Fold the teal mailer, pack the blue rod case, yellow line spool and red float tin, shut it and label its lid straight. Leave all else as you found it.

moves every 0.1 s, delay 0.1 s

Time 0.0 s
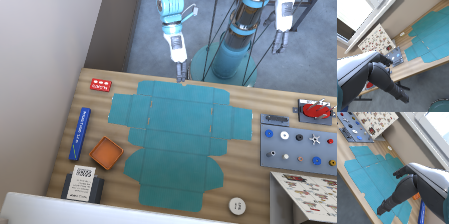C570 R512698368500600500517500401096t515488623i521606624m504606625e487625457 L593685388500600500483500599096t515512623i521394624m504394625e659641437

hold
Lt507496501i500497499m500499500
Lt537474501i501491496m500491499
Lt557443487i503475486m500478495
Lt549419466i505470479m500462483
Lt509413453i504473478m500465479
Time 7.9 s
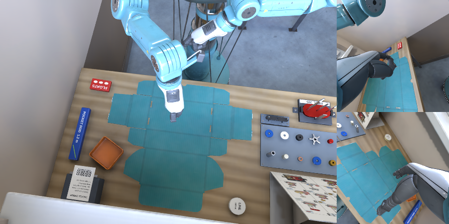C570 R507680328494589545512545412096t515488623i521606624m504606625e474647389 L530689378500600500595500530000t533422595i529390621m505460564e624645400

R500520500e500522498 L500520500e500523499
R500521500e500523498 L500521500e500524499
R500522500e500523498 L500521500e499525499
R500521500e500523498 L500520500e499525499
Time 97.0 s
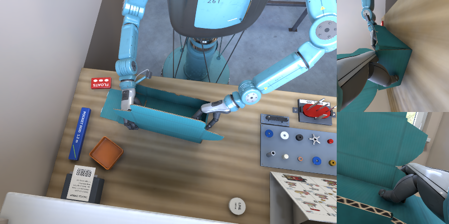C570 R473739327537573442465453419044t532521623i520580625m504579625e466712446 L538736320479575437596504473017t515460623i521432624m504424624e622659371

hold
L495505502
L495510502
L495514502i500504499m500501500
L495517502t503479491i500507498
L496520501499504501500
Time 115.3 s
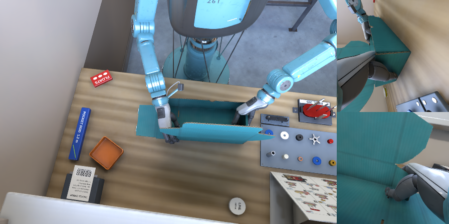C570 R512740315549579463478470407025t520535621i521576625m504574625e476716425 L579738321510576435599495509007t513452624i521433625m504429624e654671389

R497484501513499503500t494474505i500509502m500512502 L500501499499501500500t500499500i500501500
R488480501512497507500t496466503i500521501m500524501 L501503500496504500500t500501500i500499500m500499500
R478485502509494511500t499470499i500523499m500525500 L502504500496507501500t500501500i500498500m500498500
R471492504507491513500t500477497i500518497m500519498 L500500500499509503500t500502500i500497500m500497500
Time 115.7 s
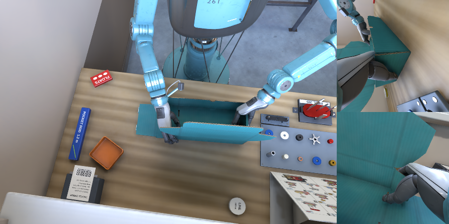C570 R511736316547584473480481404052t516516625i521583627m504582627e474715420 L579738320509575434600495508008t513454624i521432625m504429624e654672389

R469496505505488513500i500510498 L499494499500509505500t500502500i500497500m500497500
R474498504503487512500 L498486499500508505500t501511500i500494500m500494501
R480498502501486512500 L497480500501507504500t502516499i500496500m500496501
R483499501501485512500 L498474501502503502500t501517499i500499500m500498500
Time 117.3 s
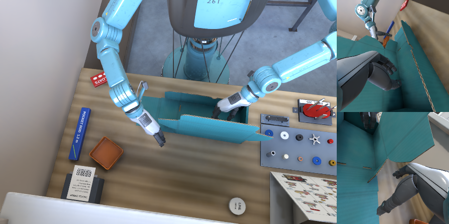C570 R488732315504600499566497425096t515488623i521604625m504606625e446693398 L555725325499594465598509520028t515475625i521432625m504431625e638656375

R501500498 L496527499504497501500
L498521499
L499518500
L500511500
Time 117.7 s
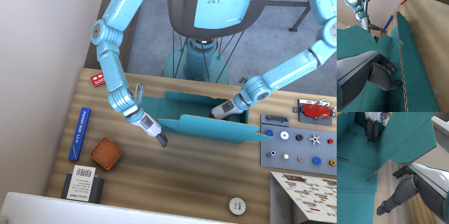C570 R489732314502600498575498434096t515488623i521604625m504606625e446692396 L552739325499597474596508527028t515475624i521432625m504432625e632663374

hold
Lt502498500
hold
hold
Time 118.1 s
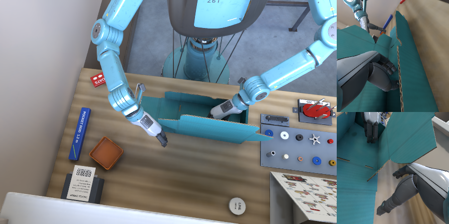C570 R489732314502600498575497434096t515488623i521604625m504606625e446692396 L552739326500596474596507528029t514476624i521432625m504432625e632663374

hold
Lt503498500
R499502498 Lt503498501
Lt503497501
Lt503497501
Lt504497500
Lt504497500
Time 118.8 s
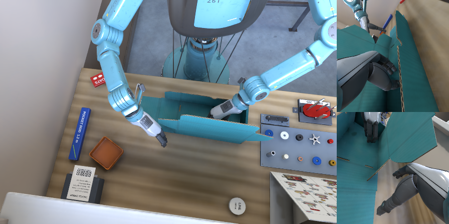C570 R489732314502600498575497434096t515488623i521604625m504606625e446693396 L552739325501596474596507528029t514475624i521432625m504432625e632663374

hold
hold
Lt504497500
hold
hold
Lt504496500
hold
hold
hold
hold
Lt505496500
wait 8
Lt505495500
hold
hold
hold
hold
hold
hold
hold
Re509509501
Re519517501 Lt504495499
R500501499e525520501
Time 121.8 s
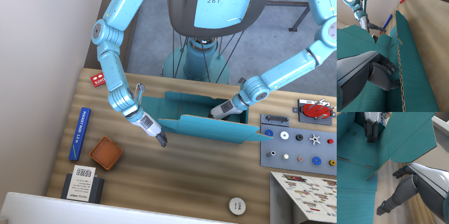C570 R489732314502600498575497434096t515488623i521604625m504606625e448694396 L552739325501596474596507528028t515475625i521432625m504432625e632663374

Re527519500
Re529518499
Re529515498
hold
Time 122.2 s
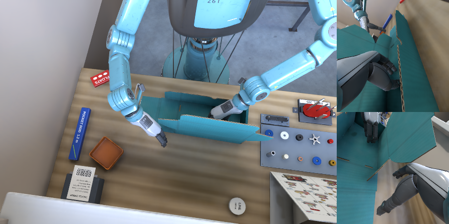C570 R489732314502600498575497434096t515488623i521604625m504606625e459702396 L552739325501596474596507528028t515475624i521432625m504432625e632663374

hold
Lt504496500
hold
R499501507501502500500 L501511502
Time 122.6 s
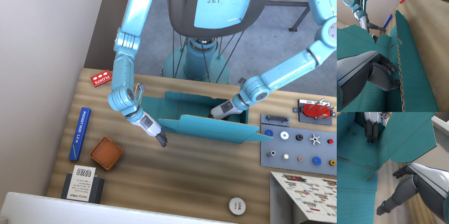C570 R489732314502600498575497434096t515488623i521604625m504606625e463704396 L552739325501596474596507528028t515475624i521432625m504432625e632663374

R499501520501505500500e499510521 L503511504
R499501530500506500500e498514531 L503510504
R499500533500507500500e498513534 L502510503t506497500
R502499531500505500500 Lt507499500
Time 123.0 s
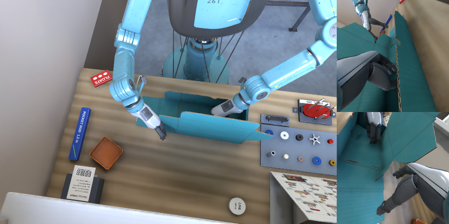C570 R488732323502600498570497429096t515488623i521604625m504606625e462707403 L553739326501596473596507527025t513472624i521432625m504432625e633664375

R507499529 Lt507500501
R514500525
R519500520 Lt508501501
R525500514
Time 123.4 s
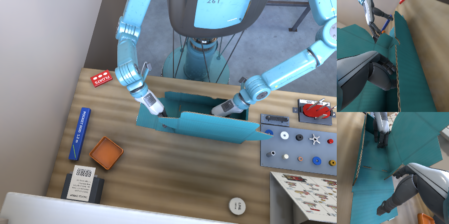C570 R492731335502600498568497426096t515488623i521604625m504606625e462711415 L553739326500596473596507527025t513472624i521432625m504432625e633664375

R529500507i501503499 Lt509502501
R530500500
R529501493 Lt510503501
R526501486
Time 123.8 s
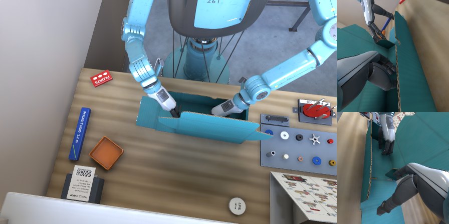C570 R504731337501600498568498426096t515488623i521606624m504605625e467713417 L552739326500596473596507527026t513472624i521432625m504432625e633664375

R522502480i500499500 Lt510504501
R514501481i500499500m500502500
R506501490 Lt510504501
R491501507m500503500e497502509 Lt511504501
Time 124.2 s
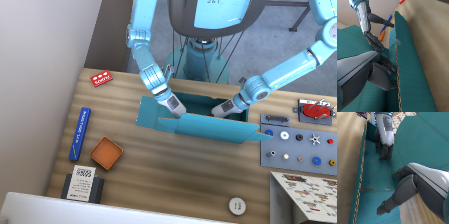C570 R512731331502600499568498427096t515488623i521602625m504604626e472713409 L552739326500596473596508527026t514473624i521432625m504432625e633664375

R473501524e485502528 Lt511505501
R459501534500496500500m500503499e471498535
R453501535501490501500m500501500e464492532
R454501534502486501500m500499500e463488528 Lt511505501
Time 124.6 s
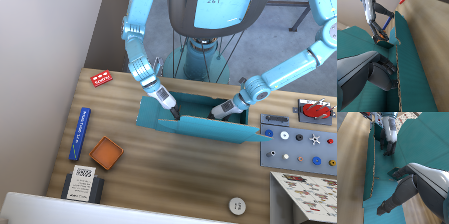C570 R500731341502600498571497429096t515488623i521601626m504608625e466713418 L552739326500596473596508527027t514473624i521432625m504432625e633664375

R456500535502484501500e466485528 Lt511506501
R462499538502484501500e471485530 L502510503
R471499542502484502500e478486532 Lt512506502
R488500541501485502500
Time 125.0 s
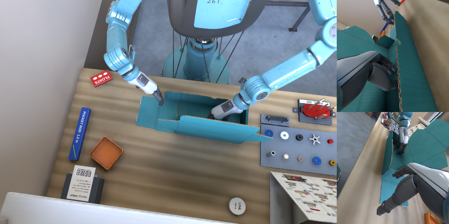C570 R484731354501600500583499444096t515488623i521601626m504607625e453707431 L552739326500596473596508527027t514474624i521432625m504432625e633664375

R507501535501488501500 Lt512506502
R521501518501492500500
R528501497 Lt512507501
R522501479
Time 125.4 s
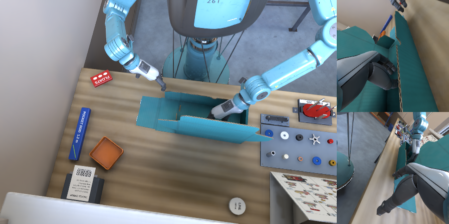C570 R486731368499600500592501460096t515488623i521601626m504607625e450705440 L552739326500596473596508527027t515473625i521432625m504432625e633664375

R510500470
R504499466e505503465 Lt512508501
R507499466500500500500e508503465
R516499469m498501500
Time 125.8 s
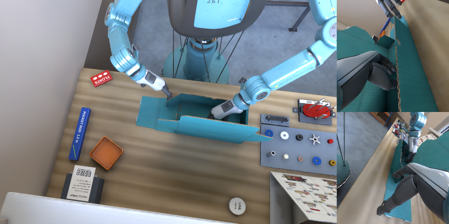C570 R491731356499600501592501460096t515488623i521601626m505606625e452707428 L552739326500596473596508527027t515474624i521432625m504432625e633664375

R524499475
R530500484 Lt512508501
R533500493
R533501503
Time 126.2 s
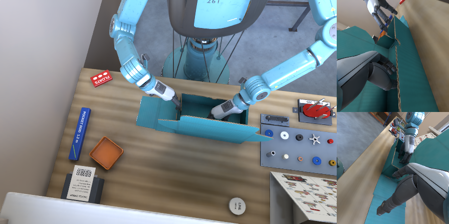C570 R499731347499600501592501460096t515488623i521601626m504606626e457708416 L552739326500596473596508527027t515474624i521432625m504432625e633664375

R531501512i500506498
R522501513i500507498m501500500
R510501507i501507497
R489501495i501505498e498499500 Lt512508501
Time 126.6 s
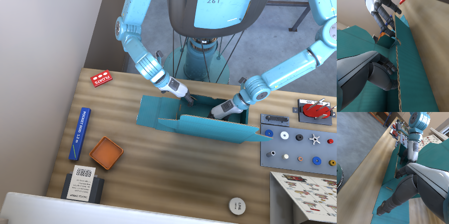C570 R512731351499600501592501460096t515488623i520605624m504607625e462711416 L552739326500596473596508527028t515475624i521432625m504432625e633664375

R466501484i501504499e488494496
R450499483498503501500e479490501
R444496492495507504500i500498501e475490513
R444496500494509506500i500497501e477491524
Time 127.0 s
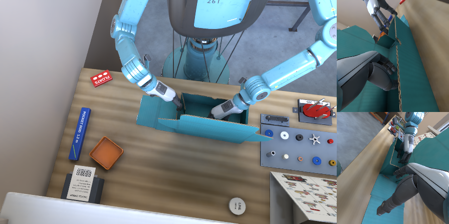C570 R500731346499600500591501459096t515488623i521609623m504607625e458709416 L552739326500596473596508527028t516475624i521432625m504432625e633664375

R444498504493510506500e480492529
R445500506493510506500e484492531
R445501507493510507500e488493531
R450507506495508506500 Lt511508501
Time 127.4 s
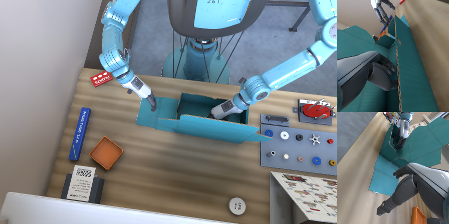C570 R474730348489599490583503445096t515487623i521606624m504607625e449705427 L552739326500596473596508527028t516475624i521432625m504432625e633664375

R457515506497505503500
R471515504
R487508502499501501500 Lt510508501
Lt510507501
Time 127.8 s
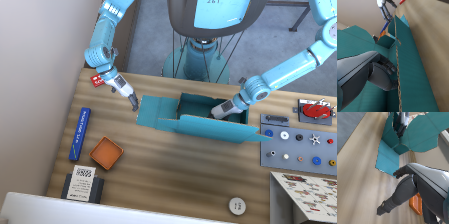C570 R458734350485598486580504440096t515488623i521606624m504607625e446703436 L552739326500596473596508527028t515475624i521432625m504432625e633664375

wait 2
Lt509507502
hold
R501500499
hold
Lt509508501
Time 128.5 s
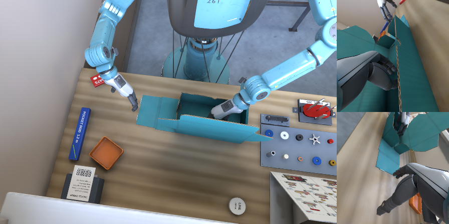C570 R458734350484598486579504439096t515488623i521606624m504607625e447703437 L552739326500596473596508527028t515475625i521432625m504432625e633664375

Lt508508501
hold
hold
Lt508507501
hold
hold
hold
hold
Lt507507501
Lt507507502
hold
hold
hold
hold
hold
Lt507507501
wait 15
Lt506507501
hold
hold
hold
hold
hold
Lt507506501
hold
hold
hold
hold
hold
hold
Lt507506502
hold
hold
Lt508505501
hold
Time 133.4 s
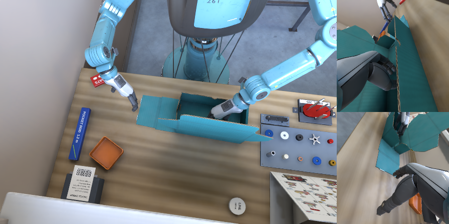C570 R458734350484598486579504439096t515488623i521606624m504607625e447703437 L552739326500596473596508527028t514474624i521432625m504432625e633664375

hold
hold
hold
hold
hold
hold
hold
Lt508506502
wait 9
R501509502 Lt508506501
R502516504501501500500
R502517504
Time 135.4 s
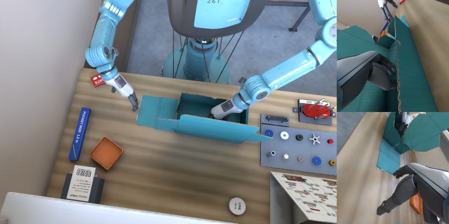C570 R458735350484598486579504439096t515488623i521606624m504607625e447703437 L552739326500596473596508527028t514474624i521432625m504432625e633664375

R502513501
R505507499
R508502498
R509498498500500500500
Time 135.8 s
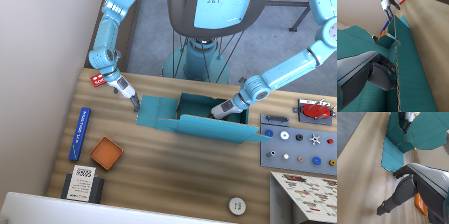C570 R459740351484598487579504438096t515488623i521606624m504606625e449704439 L552739326500596473596508527028t514474624i521432625m504432625e633664375

R508493498
R507486498501500499500
R508481499501501497500i502508498e499500493
R512479499502503495500i503510497e501502492
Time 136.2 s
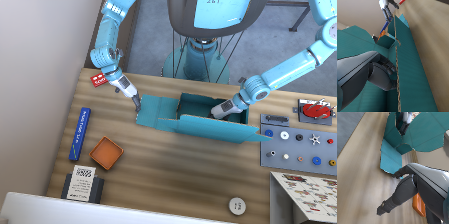C570 R461737351484598487578505438096t515488623i519599626m504606625e449704438 L552739326500596473596508527028t514475624i521432625m504432625e633664375

R517479498503503494500i503512496e502502490
R522479497503503493500i504514495
R525482497503504493500i505516494
R525496496503504493500i505516494
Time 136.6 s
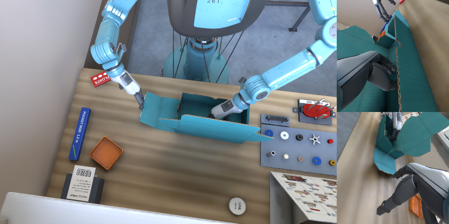C570 R468727350491599490574500433096t515488623i519598626m504606625e449705435 L552739326500596473596507527030t514477625i521432625m504432625e633664375

R524510495503502495500i506515495 Lt508503500
R519517495502501497500i503505499 Lt509502500
R515518496i501498501
R510512497i500494502 Lt509502501
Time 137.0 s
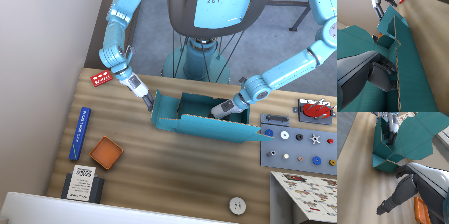C570 R476730349497600494572498430096t515488623i524612621m504606625e453707432 L552739326500596473596507527030t514476624i521432625m504432625e633664375

Ri500494502 Lt509501501
Ri499492503
Ri499495502 Lt509500501
Ri499502500
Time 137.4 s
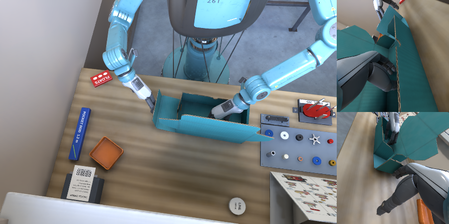C570 R478733348498600494572497430096t515488623i523603625m504606626e455708433 L553739326500596473596507527029t514476624i521432625m504432625e633664375

Ri499505499 Lt509500501
Ri499504499 Lt509500501
Lt509499501
R500501499m500500499
R502509499502500502500
R504519499505500503500m500501499
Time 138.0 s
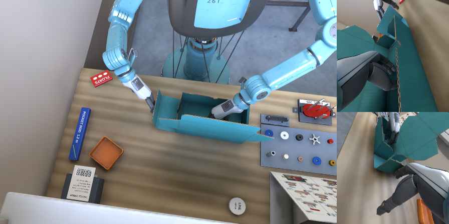C570 R478733348497600494572497430096t515488623i521605624m504606625e455708433 L553739326500596473596507527029t514475624i521432625m504432625e633664375

R506517498505499500500 Lt510499501
R507508498502499496500
R507498498499498493500m501501500
R506491497495496491500i501502499 Lt510498500
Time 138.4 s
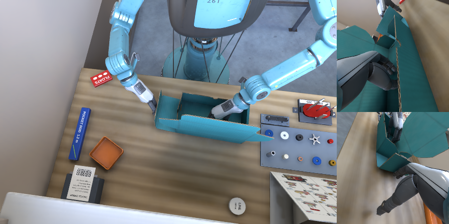C570 R480738348499600498572499431096t515488623i520603625m503606625e456709431 L552739326501596473596507527029t514476625i521432625m504432625e633663375

R508487496492493490500e504503503
R510487495490491489500i502505498m502503500
R511488493490488490500i501506498 Lt509498500
R511489491491486492500i500505498
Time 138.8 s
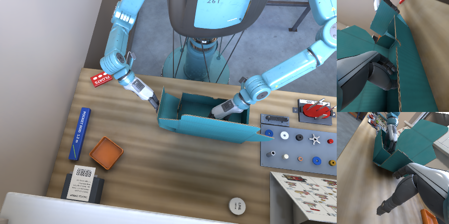C570 R484733346515598487577480439096t515488623i521603625m503606625e457710432 L553739326501596473596507527028t514475625i521432625m504432625e633664375

R507492493494490495500i500503499 Lt509498500
R503496496
R501499499500499500500i500503499
Ri500503499m499500500
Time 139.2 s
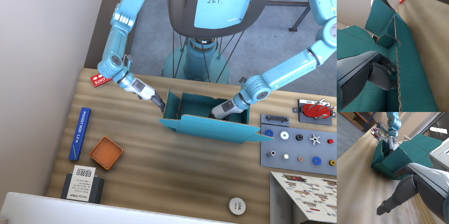C570 R487730344522596483582472450096t515488623i521604625m505607625e457710430 L553739326501596473596507527028t514475625i521432625m504432625e633664375

Ri500503499m499499500
R500501499i500503499
Ri500503499
R504498494499496499500t500511502i500495501m500494500
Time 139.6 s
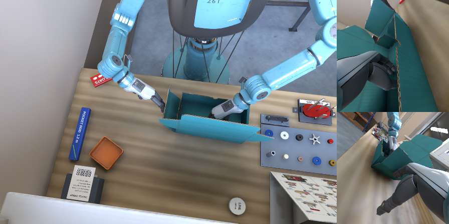C570 R487730344522596483582472450096t515488623i521605624m504607625e456710429 L553739326501596473596507527028t514475625i521432625m504432625e633664375

R511494486497489497500t500516501i500489501m500488500
R517492482495484495500t500515501i500487500m500488500 Lt509498499
R520493482495483495500t500511500i500490500m500488500
R521495485495484495500t500512500i500489500m500488500
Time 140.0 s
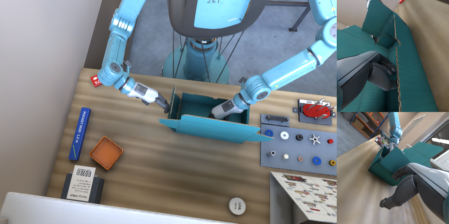C570 R492727339530594482587466465074t516504624i521591625m504593625e456709422 L553739326501596473596507527028t514475624i521432625m504432625e633664375

R521496487495484495500t500512500i500488500m500488500
R521496489494487495500t500505500i500490500m500490500
R520495491494491495500t500503500i500496500m500495500 Lt509498501
R520494493494495494500t500499500m500501500
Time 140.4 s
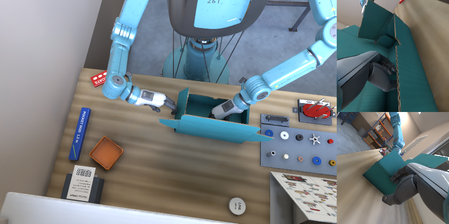C570 R501725334540590482590457487049t515514625i521578626m504578625e458708411 L553739326501596473596507527028t514475623i521432625m504432625e633664375

R518494495496497494500t500508499i500495499m500498500
R519494495496498494500t501518497i500491498m500495499
R521496494497499495500t500501500i501507501m500502501
R522498494497500497500i501514503m500507503
